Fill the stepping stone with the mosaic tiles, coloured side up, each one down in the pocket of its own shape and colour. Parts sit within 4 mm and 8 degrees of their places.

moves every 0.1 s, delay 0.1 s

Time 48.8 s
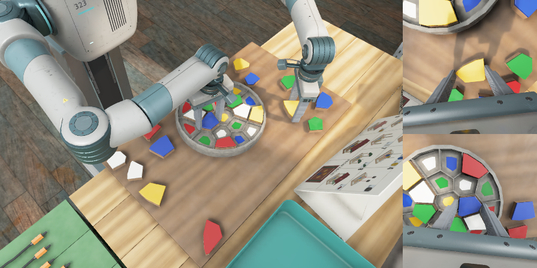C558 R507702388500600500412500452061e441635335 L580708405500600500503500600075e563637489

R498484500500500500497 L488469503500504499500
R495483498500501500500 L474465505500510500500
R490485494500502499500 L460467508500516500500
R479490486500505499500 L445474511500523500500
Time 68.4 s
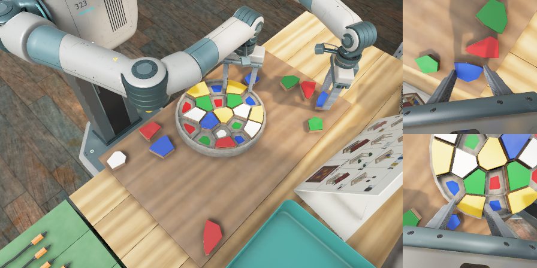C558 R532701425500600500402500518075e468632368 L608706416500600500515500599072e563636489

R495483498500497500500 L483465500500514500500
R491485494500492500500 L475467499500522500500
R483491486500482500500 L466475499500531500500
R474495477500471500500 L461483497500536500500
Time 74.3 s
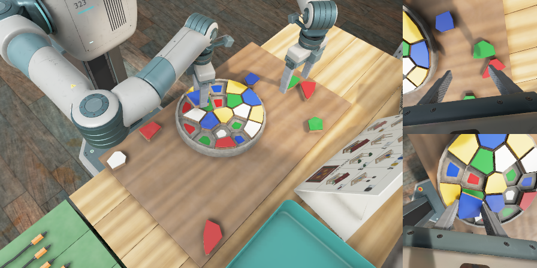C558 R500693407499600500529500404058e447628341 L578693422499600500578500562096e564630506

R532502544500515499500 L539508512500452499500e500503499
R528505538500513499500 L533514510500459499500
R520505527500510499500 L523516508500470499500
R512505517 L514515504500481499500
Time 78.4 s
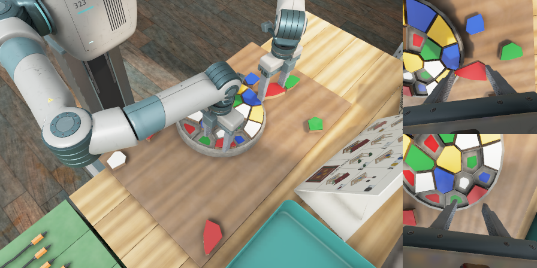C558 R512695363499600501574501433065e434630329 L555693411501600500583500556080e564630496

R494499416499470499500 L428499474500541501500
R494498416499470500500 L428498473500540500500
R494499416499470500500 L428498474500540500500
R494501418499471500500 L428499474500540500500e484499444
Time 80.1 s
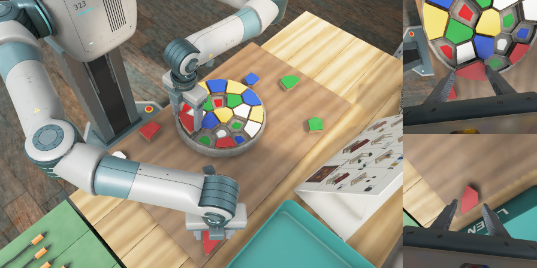C558 R509700299500600500600500503065e427632325 L490696386500600500575500434080e548632447

R499498503 L500499502
hold
hold
L500499501
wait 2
R500504502500499500500 L500503501
R500508502 L499506501500499500500
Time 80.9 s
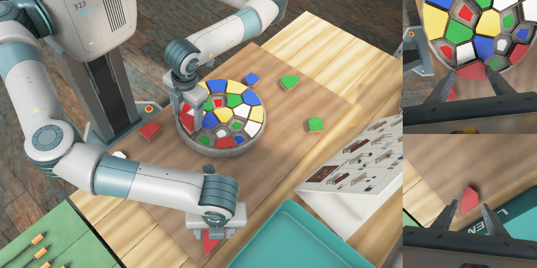C558 R509700299500600500600500503065e427632325 L490696386500600500575500434080e548632447

R499514502 L499511501
R499516501 L499513501
R498516501 L499514501
R499512501 L500512501
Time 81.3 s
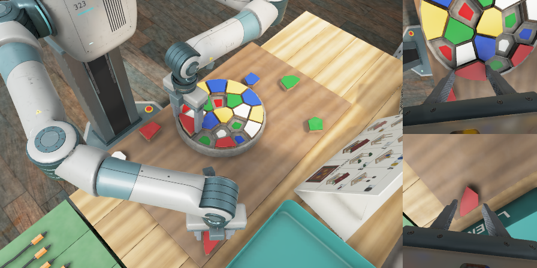C558 R509704299500600500600500504065e427634325 L490699386500600500576500435080e548634447

L500507501
R499501501500500500460 L500503501500500500510
R499499502500500500460 L499500501500500500505
R499499502500500500460
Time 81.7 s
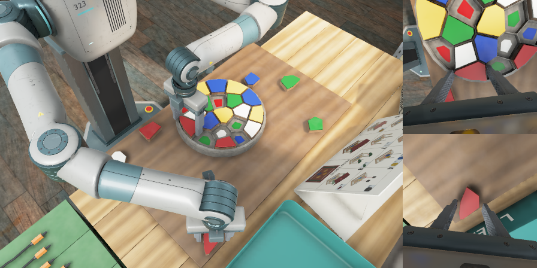C558 R509708299500600500600500504053e427636325 L490703386500600500576500435090e548636447

R499499502500500500490
R499499501500500500490
R499494501500500500490 L500496501
R499487501 L500492501
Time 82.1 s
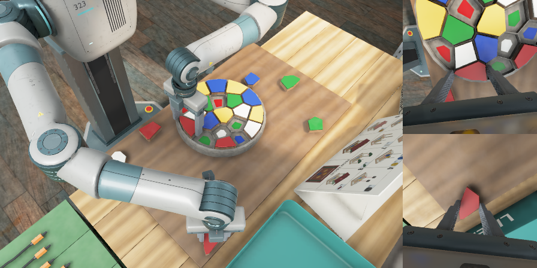C558 R509708299500600500600500504050e427636325 L490703386500600500576500435085e548636447

R500476501 L500487501
R500469502 L499483501500500500481
R499465502 L499483501
R498467503 L499485501
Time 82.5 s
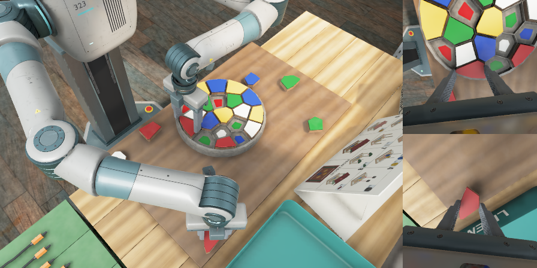C558 R509702299500600500600500504050e427633325 L490699386500600500576500435074e548634447

R498474505
R497484511 L500495502
R496491523500501500500 L502498503500499500500
R493495536500502500500 L506499507499496500500e505497508
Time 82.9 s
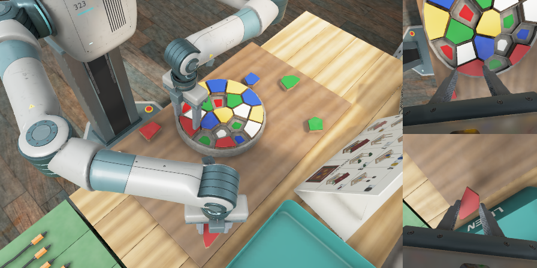C558 R508693300500600500600500504050e426628325 L490696386500600500576500435066e548632447

R491497549500502500500 L513499513499491500500
R488498557500502500500 L520499521500485500500
R488499563501503500500 L528499528500480500500
R488499565501503500500 L533499533500477500500
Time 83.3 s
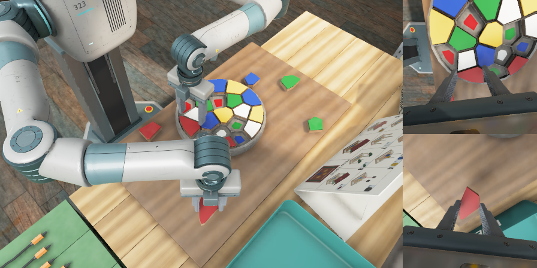C558 R505692317500600499600500501050e421628322 L495696391500600500583500444066e551631452

R488499565501503500500 L537500535500475500500
R488499565501503501500e502499501 L538499536500474500500
R487499565501503501500e504498502 L538499536500474500500
R488499565501503501500 L537499536500474500500
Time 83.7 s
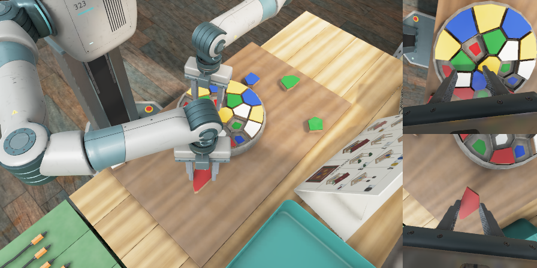C558 R501692339500600499600500498050e418628320 L507696402500600499596500471066e558632468

R488499565501503500500 L537500536501474500500
R488499564 L537500536501474500500
R488499564501503500500 L537499536501474499500
R488499564 L537499536501474499500
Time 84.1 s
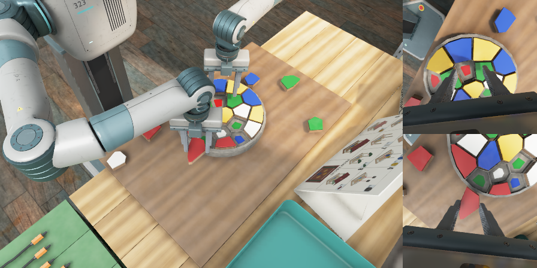C558 R498692358500600500600500495050e421628322 L519696413499600500600501498066e563632486

R487499564500503500500 L536499536500474499500
R487499564500503500500 L537499536500474500500
R487499563 L537500535500474500500
R488500562501503500500 L536501534501475500500
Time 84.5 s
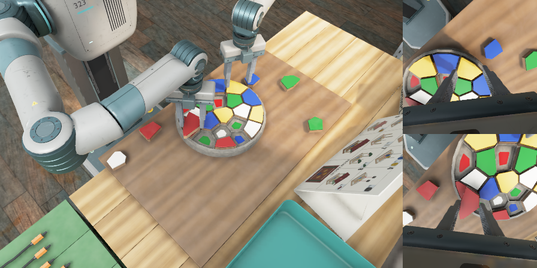C558 R493692382500600499600500491050e428628326 L533696427500600499595500532066e564632504

R488503557e529499521 L533506531501477500500
R489505549501502500500 L528509527500480499500e496501535
R491506535 L520511520500485499500
R494505522501501501500 L512508513500490499500
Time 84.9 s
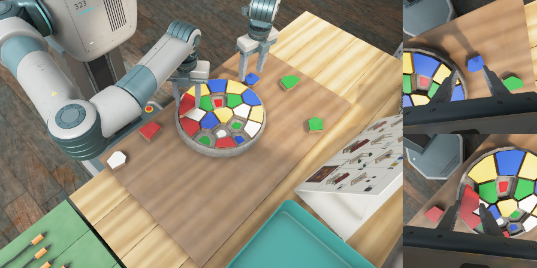C558 R490693400500600499599500488050e438627333 L544698437499600500584501554066e563633519

R497503510 L505505506
R498501504
hold
hold
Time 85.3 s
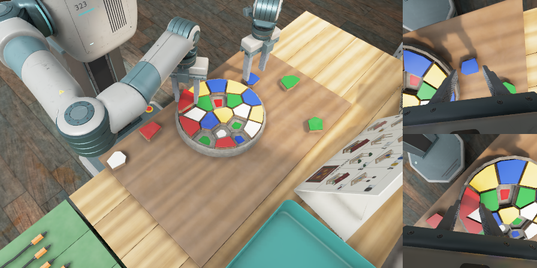C558 R489695405499600500599501488050e441628335 L547700440500600500579500562066e562633524

hold
L498499500
hold
R498499499 L497499499
R498500498 L497499499
L497499499
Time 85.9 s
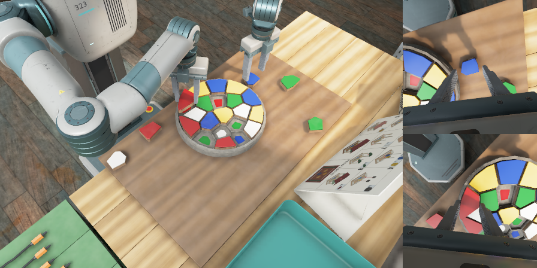C558 R489695406499600500599501488050e441628335 L547700440500600500579500562066e562633523

hold
hold
hold
R499501501 L499504500
R499504501 L499509501500499500500
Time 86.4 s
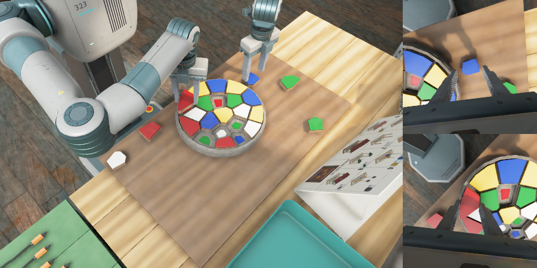C558 R489695405499600500599501488050e441628335 L547701440500600500579500562066e562633523

R499508501500501499500 L499515501
R499510501 L499518501
R499510501 L499516500
R499508500 L499513500
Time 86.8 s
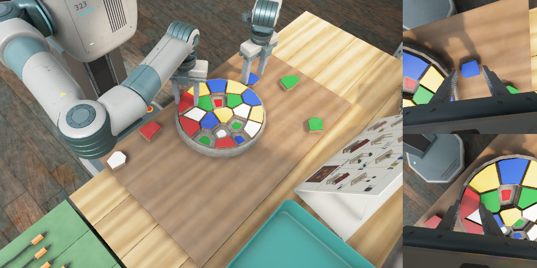C558 R489698406500600500599500487050e441630335 L547706440500600500578500562066e562636523

R499505500
R498502500500500500510 L498503500500500500460
R498500500500500500504 L498500500500500500460
L498499500500500500460
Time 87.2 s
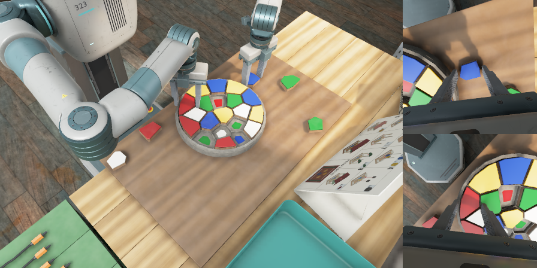C558 R489700405500600500599500487060e441632335 L547709440500600500578500562064e562637523

L498499500500500500490
L498499500500500500490
L499499500500500500490
hold
L499499500
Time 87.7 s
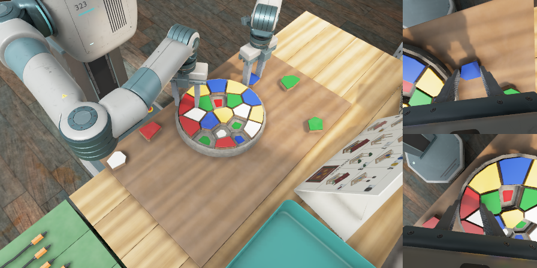C558 R489700405500600500599500487054e441632335 L547709440500600500578500562053e562637523

L499498500
R499496500 L499493500
R498492499500499500500 L498487499500501499500
R495486497500498500500 L497477496500504499500
R490483493500496500516 L496470490500508500500
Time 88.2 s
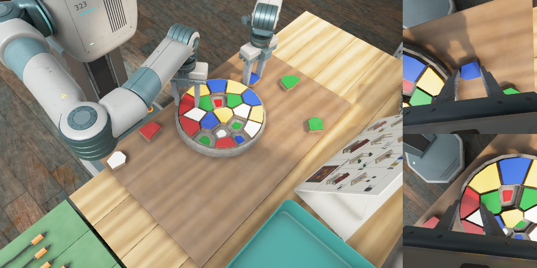C558 R489700405500600500599500487054e441631335 L547708440500600500578500562053e562637523

R480483484500490500500 L493466477500518500500
R469486474500484500500 L489468464500529500500
R458492463500479500500 L485475450500540500500
R451496456500476500500 L483484441500547500500
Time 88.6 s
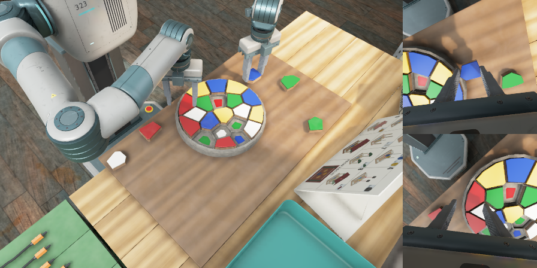C558 R485694402500600500600500494070e435628331 L546699435500600500586500551053e563633516

R447498453500473500500 L482492436500551500500
R445499453500472500500e430503469 L482496435500552499500e497496431
R445499453499472501500e425501471 L481498435499553499500e493495431
R445499453499472501500e422502476 L481498435499553500500e489495432
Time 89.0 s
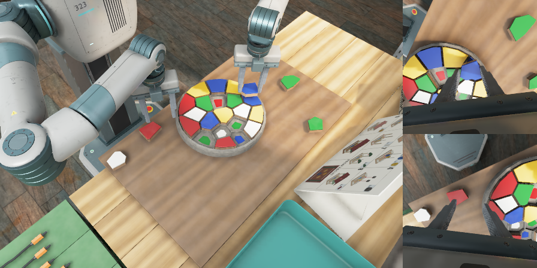C558 R467693385501600500596499527070e414629319 L540694412499600501600501491053e564632493

R445501453499472501500e419504481 L481500436499553500500e486501434
R446503454500473501500e417507486 L482500437499552500500e482502436
R451510458500475501500e422510492 L484502442499548500500e481501443
R458515463500478500500e431512496 L486504449499542500500
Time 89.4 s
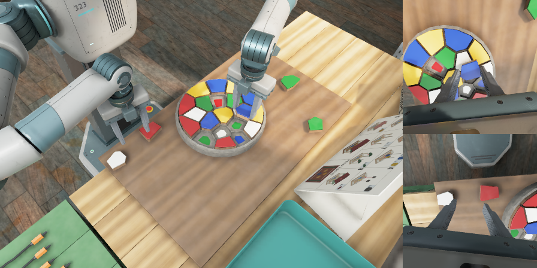C558 R448694369500600500582500557070e386630311 L534694390500600501575501434053e559630471

R469517474499484500500 L490505464499530500500
R481515484499490500500 L494504477498519500500
R491509494499495501500 L498503490498509500500
R497504499 L500501498499504500500
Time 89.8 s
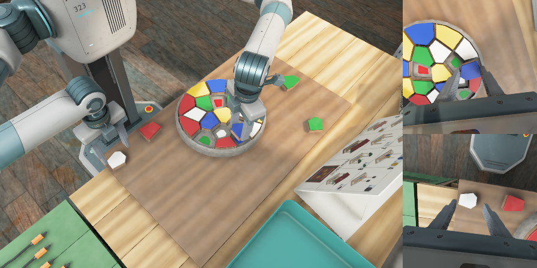C558 R437698358501600501569499573070e366634310 L530695376500600501544501410053e554631457

hold
hold
hold
hold
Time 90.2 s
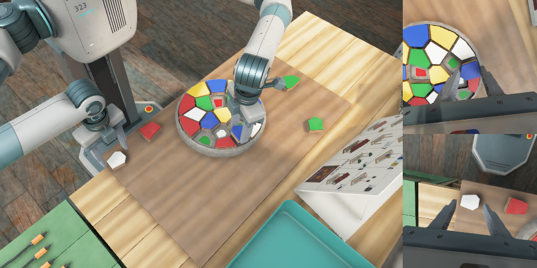C558 R435700357500600500567500575070e365634310 L530696374500600500539500408053e553631456

hold
R501498502 L501499503
L502499503
R501499502
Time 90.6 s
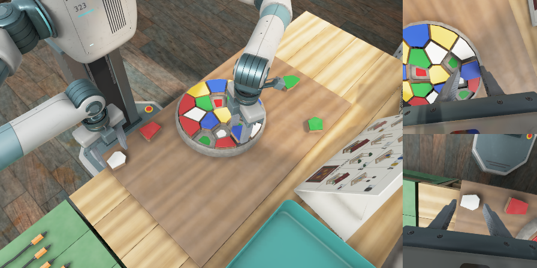C558 R435700357500600500567500575070e365634310 L530696374500600500539500408053e553631456

hold
hold
hold
R499504501 L499502501
R499509502 L499506501
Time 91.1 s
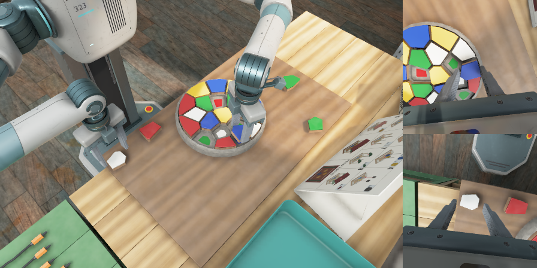C558 R436700357500600500567500575070e365634310 L530696375500600500539500408053e553631456

R499516502 L499511501
R500519501 L499514501
R500518501 L500514501
R500514501 L500511501
